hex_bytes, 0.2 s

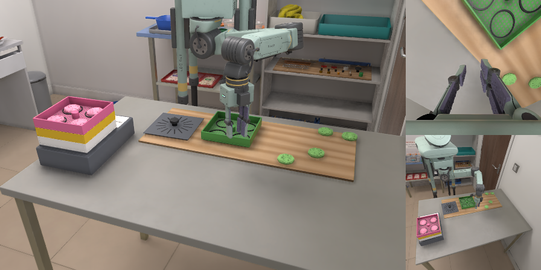R 88 545 999, 0 100 0, 90 0 44, 30. Base. Camera 656, -1 49 87, 100 2 0

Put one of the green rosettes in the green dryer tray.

6D69ED8A8800800800BF0800800800
